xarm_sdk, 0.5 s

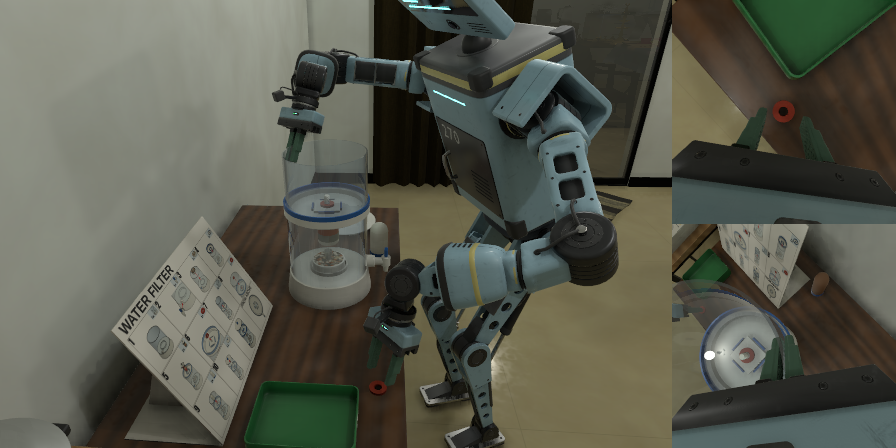R 547 -65 360, 36 32 -88, 63 -77 -2, 5. L 467 408 48, 26 9 -96, 34 -94 0, 47. Base. Camera 720 1090 761, -21 -86 -46, -97 25 -3
right.set_servo_cartesian([547.3, -64.6, 359.8, -179.0, -28.7, 38.9])
right.set_gripper_position(38)
left.set_servo_cartesian([466.8, 408.3, 47.6, 179.9, -16.3, 19.7])
left.set_gripper_position(364)
base.move(0.0, 0.0, 0.0)

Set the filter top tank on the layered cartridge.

right.set_servo_cartesian([546.3, -62.5, 358.6, -178.7, -28.7, 38.8])
right.set_gripper_position(154)
left.set_servo_cartesian([466.7, 408.8, 47.4, 179.8, -16.3, 19.7])
base.move(0.0, 0.1, 0.0)
